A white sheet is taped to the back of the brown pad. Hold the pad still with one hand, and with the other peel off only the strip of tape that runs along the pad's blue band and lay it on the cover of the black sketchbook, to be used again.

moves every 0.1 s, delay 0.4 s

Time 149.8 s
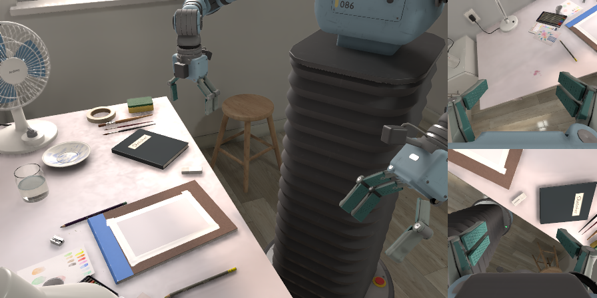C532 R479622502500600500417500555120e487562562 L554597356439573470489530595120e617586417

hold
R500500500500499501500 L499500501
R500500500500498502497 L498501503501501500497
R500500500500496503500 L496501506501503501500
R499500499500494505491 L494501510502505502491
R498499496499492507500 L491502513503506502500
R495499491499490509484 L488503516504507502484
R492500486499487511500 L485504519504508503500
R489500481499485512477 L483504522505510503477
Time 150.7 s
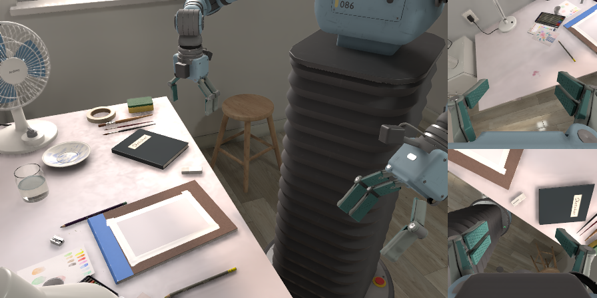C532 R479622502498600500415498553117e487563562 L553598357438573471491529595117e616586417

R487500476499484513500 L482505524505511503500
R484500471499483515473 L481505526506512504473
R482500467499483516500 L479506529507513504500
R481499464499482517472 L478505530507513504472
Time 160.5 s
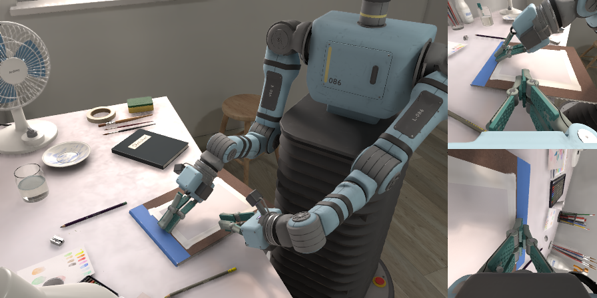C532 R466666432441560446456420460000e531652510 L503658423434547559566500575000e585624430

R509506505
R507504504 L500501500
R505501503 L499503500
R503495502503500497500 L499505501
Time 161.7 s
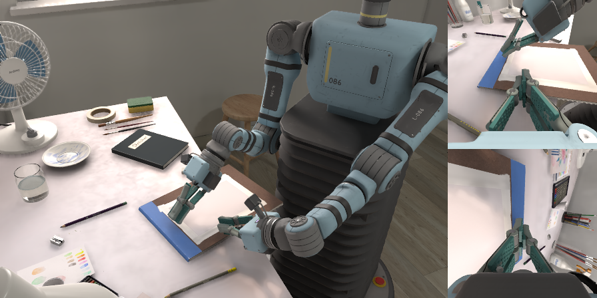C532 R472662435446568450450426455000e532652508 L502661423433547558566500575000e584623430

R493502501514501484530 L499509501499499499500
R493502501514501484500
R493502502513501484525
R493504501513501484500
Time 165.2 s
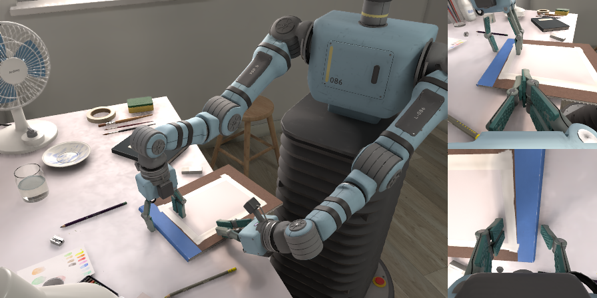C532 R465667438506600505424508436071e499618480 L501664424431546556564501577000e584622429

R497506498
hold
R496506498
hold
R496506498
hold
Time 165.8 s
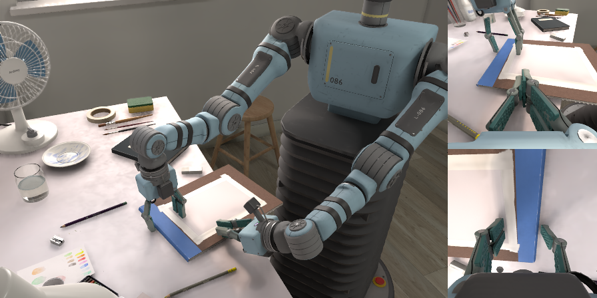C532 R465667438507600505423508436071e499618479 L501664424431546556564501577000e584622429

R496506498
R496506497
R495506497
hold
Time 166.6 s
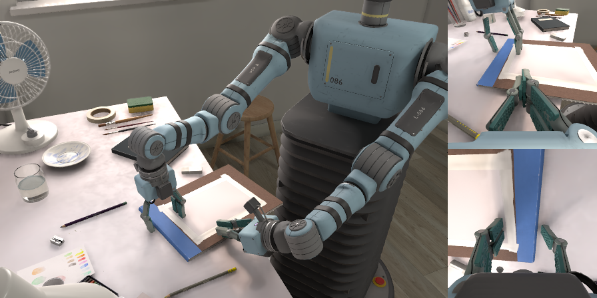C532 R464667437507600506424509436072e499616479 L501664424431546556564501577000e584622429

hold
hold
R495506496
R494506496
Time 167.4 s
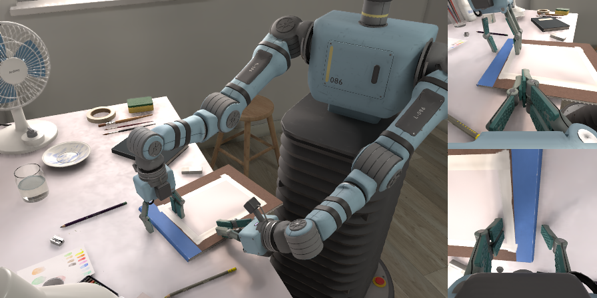C532 R464667437507600506424509436072e498615478 L501664424431546556564501577000e584622429

hold
R494506496
hold
R494506496
R495506496499499501500
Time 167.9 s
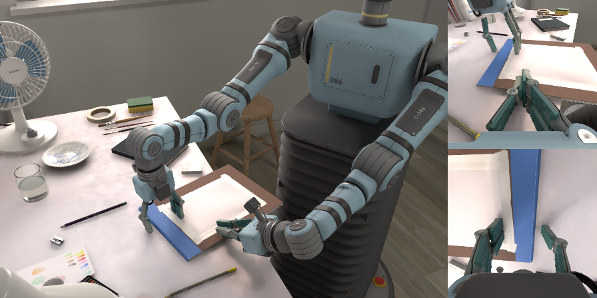C532 R463667437507600506424509436072e498614478 L501664424431546556564501577000e584622429

R495506496
R494506496
hold
R494506496
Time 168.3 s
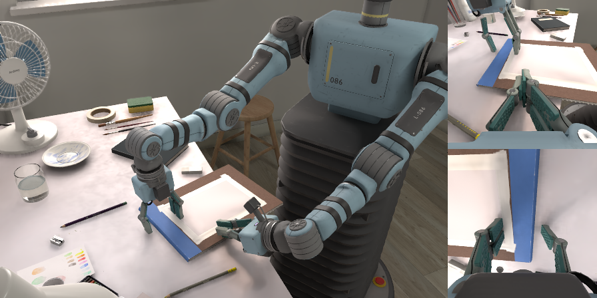C532 R463667436507600506424509436072e498613477 L501664424431546556564501577000e584622429

R494506495
hold
R494506495
R494506496
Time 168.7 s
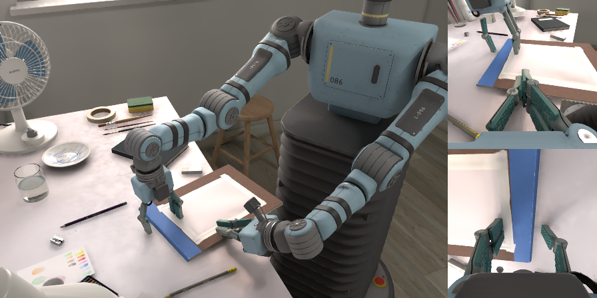C532 R463667436508600506424510435072e498612477 L501664424431546556564501577000e584622429

hold
hold
R495506496
hold
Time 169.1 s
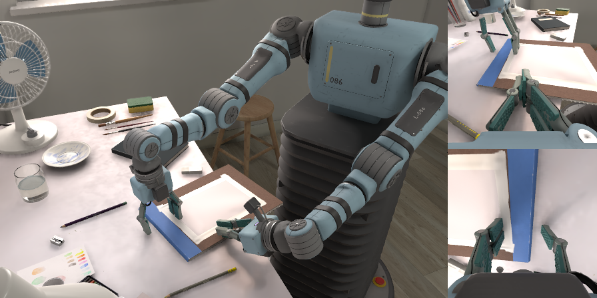C532 R462667436508600506424510435072e497611477 L501664424431546556564501577000e584622429

hold
hold
hold
hold
hold
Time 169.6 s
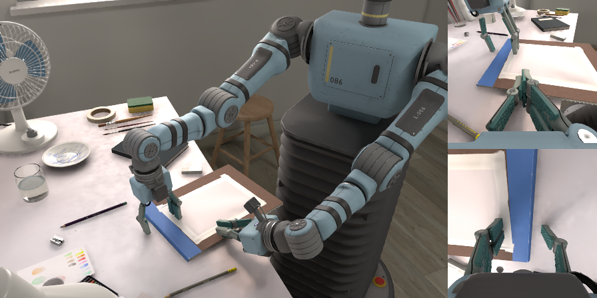C532 R462667436507600506424510435072e497611476 L501664424431546556564501577000e584622429

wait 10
R496506495
hold
R496506495
R496506495
R495506495
hold
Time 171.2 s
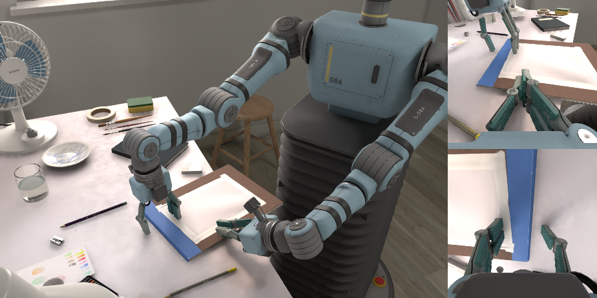C532 R462667436507600506424510435072e497610476 L501664424431546556564501577000e584622429

R495506495
hold
R495506494
hold
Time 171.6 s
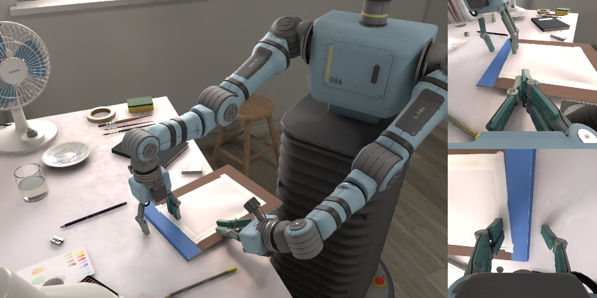C532 R461667436507600506424510435072e497609476 L501664424431546556564501577000e584622429

R495506494
R495506495
R495506495
R495506495
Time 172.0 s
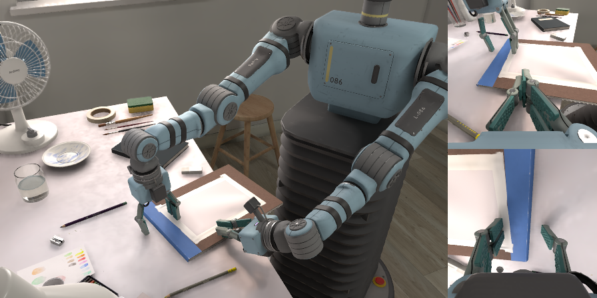C532 R461667435508600506424510435072e497608475 L501664424431546556564501577000e584622429

R495506495
R495506495
hold
R495506495
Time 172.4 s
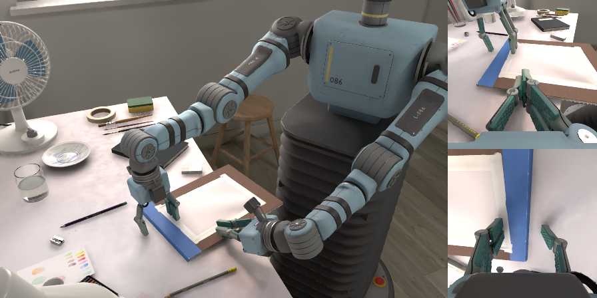C532 R461667435507600506424510435072e496607475 L501664424431546556564501577000e584622429

hold
hold
hold
R495506495
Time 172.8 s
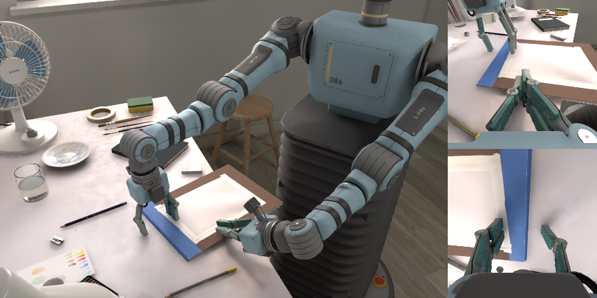C532 R460667435507600506424510435072e496606475 L501664424431546556564501577000e584622429

hold
R495506494498501502500
R494506494
hold
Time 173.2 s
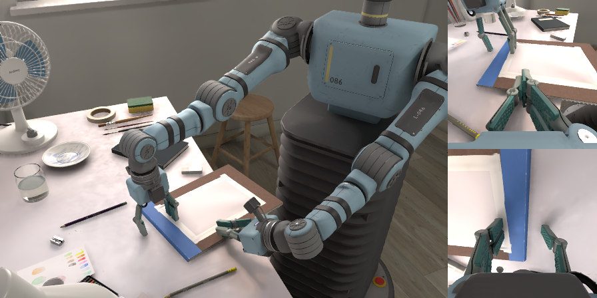C532 R460667435507600506424510435072e496605474 L501664424431546556564501577000e584622429

R495506494
R494506494498500502500
hold
R495506495
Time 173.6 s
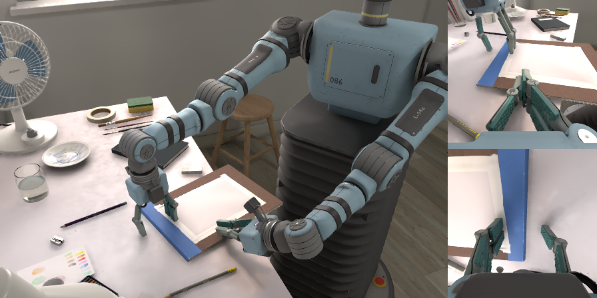C532 R460667434507600506424509436072e496604474 L501664424431546556564501577000e584622429

R495506495
R494506495498501502500
R494506494
hold
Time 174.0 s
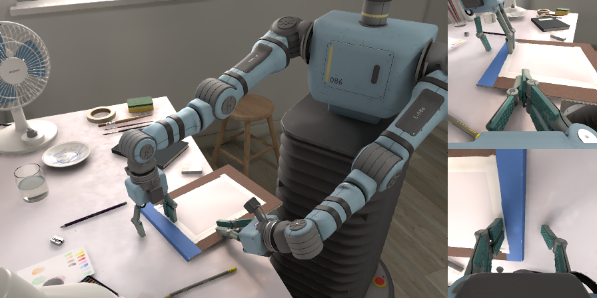C532 R459667433506600505424508435072e496603474 L501664424431546556564501577000e584622429

R495506495
R494506494498500502500
hold
R494506494
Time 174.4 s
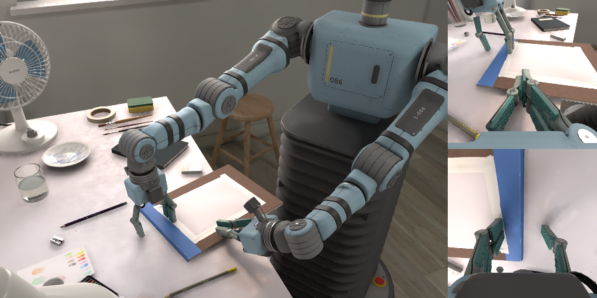C532 R459667433505600505424507436072e496603474 L501664424431546556564501577000e584622429

hold
R494506494498500502500
hold
hold
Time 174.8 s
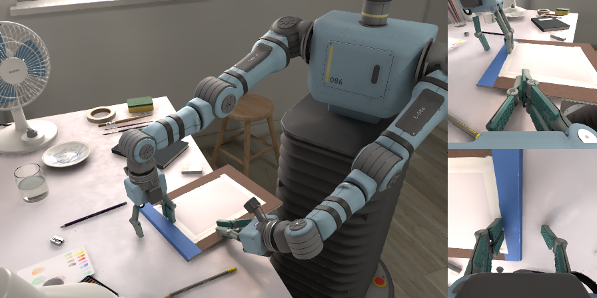C532 R458667433505600504424506436072e496602474 L501664424431546556564501577000e584622429

hold
hold
hold
R496506496
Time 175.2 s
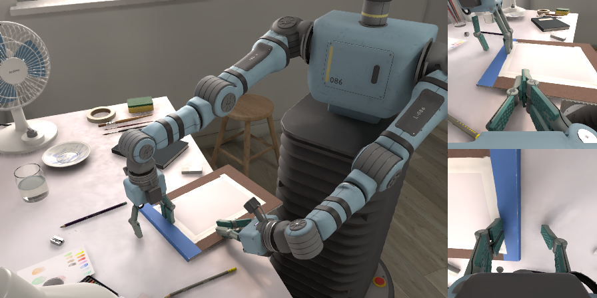C532 R458667432504600503424505435072e496601473 L501664424431546556564501577000e584622429

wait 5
R496506495
hold
hold
R496506496498501501500
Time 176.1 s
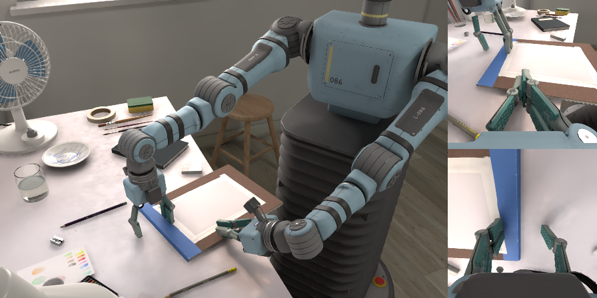C532 R458667432504600503424505435072e496602473 L501664424431546556564501577000e584622429

hold
hold
R496506495
hold
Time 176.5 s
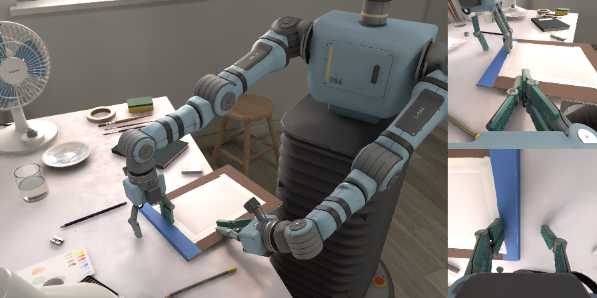C532 R458667432504600503424505435072e495601473 L501664424431546556564501577000e584622429

hold
hold
R496506495498500501500
hold
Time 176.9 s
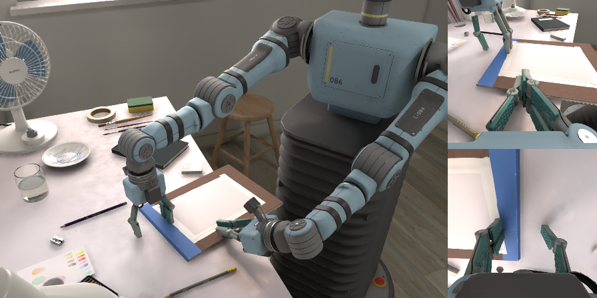C532 R458667432504600503424505435072e495602474 L501664424431546556564501577000e584622429

hold
hold
R496506495499501502500
hold
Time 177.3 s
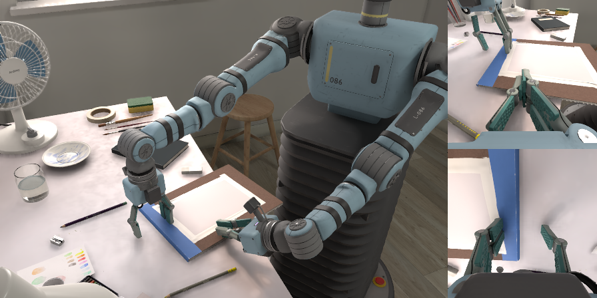C532 R457667432503600502424504435072e495602473 L501664424431546556564501577000e584622429

hold
hold
R496506495498501501500
hold
hold
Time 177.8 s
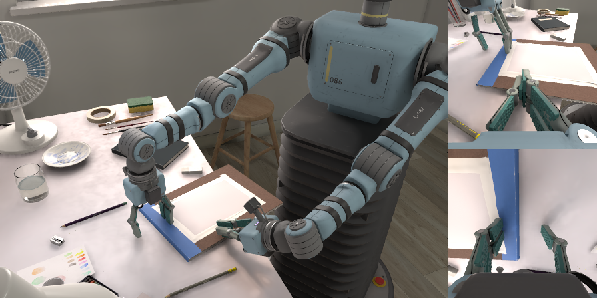C532 R457667432502600503424504435072e496602474 L501664424431546556564501577000e584622429

hold
hold
hold
hold
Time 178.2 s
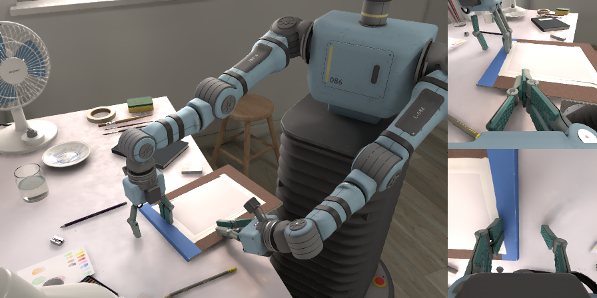C532 R457667432502600502424503435072e496603474 L501664424431546556564501577000e584622429

R497506495498501501500
hold
R497506495
hold
R497506495
R497506495498500502500
hold
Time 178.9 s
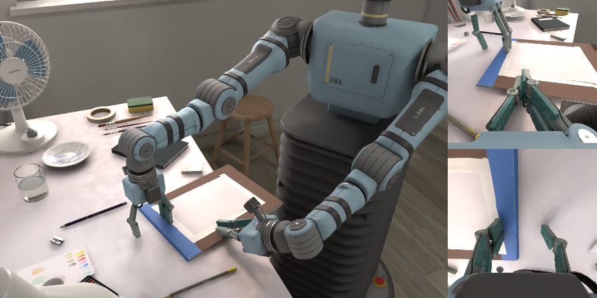C532 R457666432502600502424503435072e496604474 L501664424431546556564501577000e584622429

R497506495
hold
hold
hold
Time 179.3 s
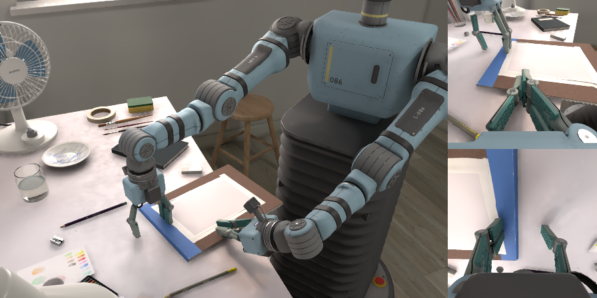C532 R457666432501600501424502435072e496605474 L501664424431546556564501577000e584622429

R496506495
hold
hold
hold
hold
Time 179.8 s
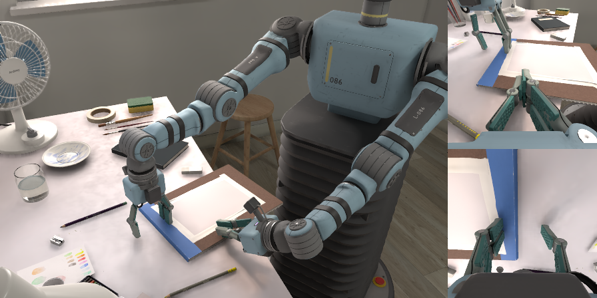C532 R457666432501600501424502435072e496605474 L501664424431546556564501577000e584622429

R497503496498501502497
R498500497497501502490
R501497501496500504500
R504496507495499505487
R507497512494498506500
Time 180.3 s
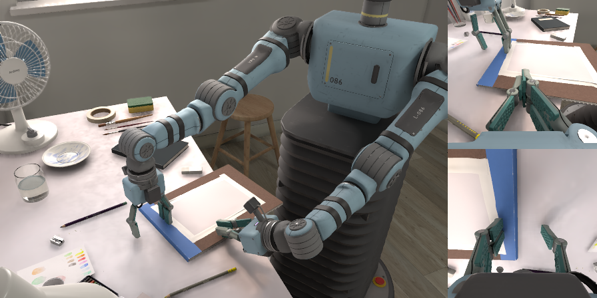C532 R457666432501600501424502435072e496604474 L501664424431546556564501577000e584622429

R509500514494497507488
R509501514494497507500
R509501513494497507495
R506502511495498505500
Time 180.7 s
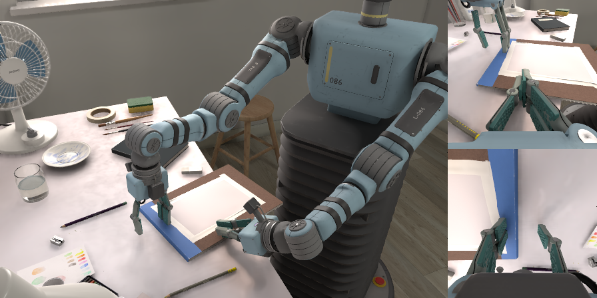C532 R458664432496600496425494435054e498617479 L501664423431546556564500577000e584622429

R505504508497498503500
R503506505
R503508503
R504510504
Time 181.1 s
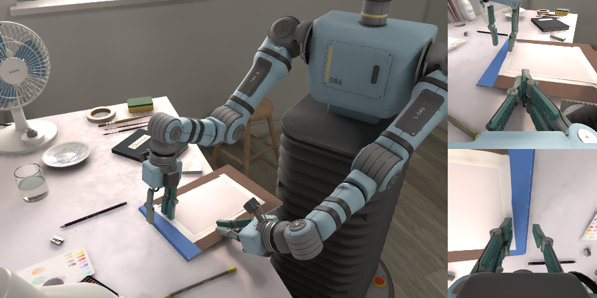C532 R462663438485598486429480433038e503631490 L501664424431546557564500577000e584622429

R505512505
R506513505
R505513504
R504512502
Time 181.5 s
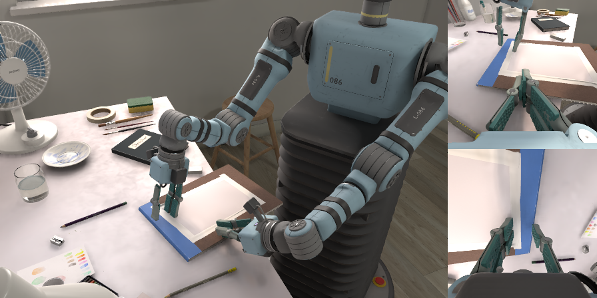C532 R464664441482597482431475432037e505636494 L501664424431546556564501577000e584622429

R502510501
R501508500
R501508500
hold
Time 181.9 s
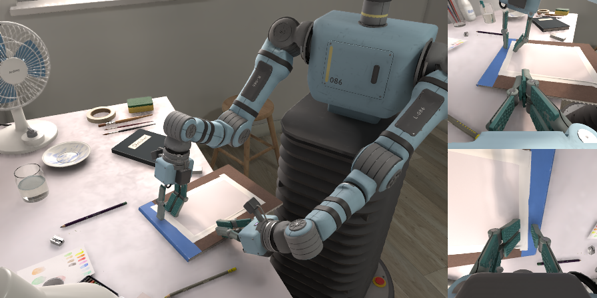C532 R466666443482597483431475432033e507638497 L501664424431546556564501577000e584622429

hold
R502508501
R503508502
R504508502
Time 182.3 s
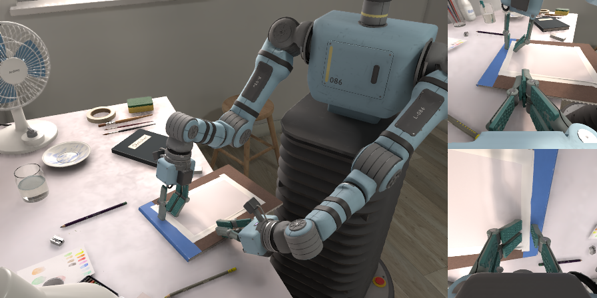C532 R467667444481597482431474433033e507639498 L501664424431546556564501577000e584622429

R505508503
R505508504
R506508504
R506508504
R507508505
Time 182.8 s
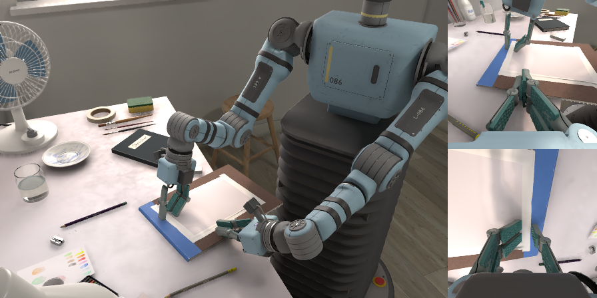C532 R467667444481596481431473433034e508639498 L501664424431546556564501577000e584622429

R507508505
R507509505502500497507
hold
hold
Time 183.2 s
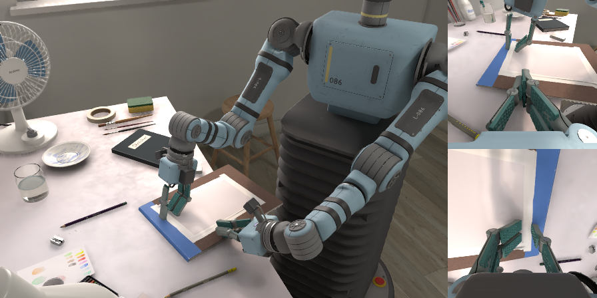C532 R467667444480596481431472433034e508640499 L501664423432546557564500577000e584622429

hold
hold
hold
R506508505
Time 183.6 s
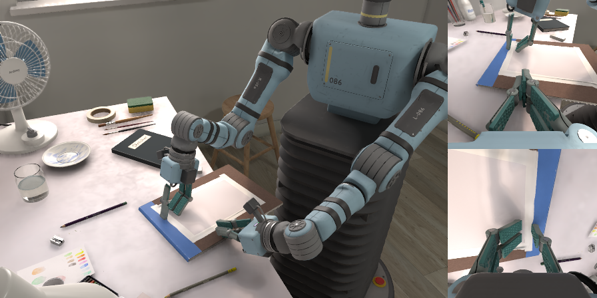C532 R468667445479596480431471434035e509641500 L501664423432546557564500577000e584622429

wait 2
R506507505
hold
R506507505
R506507504
hold
R502507502
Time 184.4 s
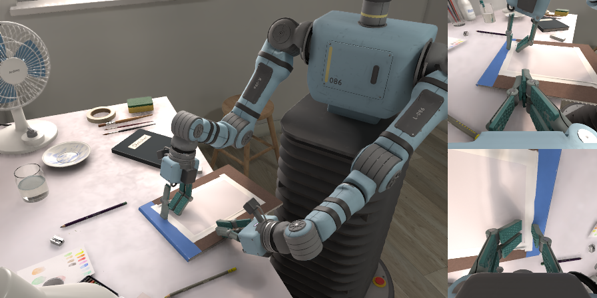C532 R468667445479596480431471434035e509641500 L501664423432546557564500577000e584622429

hold
hold
hold
hold
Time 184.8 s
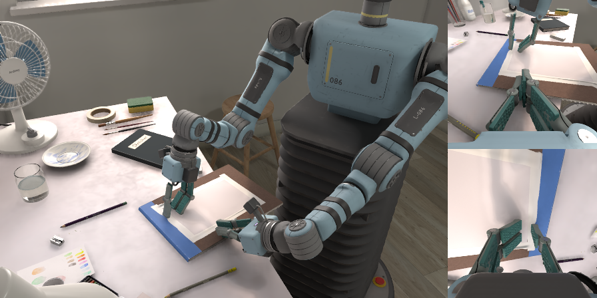C532 R469667446480596481431473433033e509641500 L501664424431546557564501577000e584622429

R500504500
R499502499
R495499496
R491496493
R488496491
R488499490
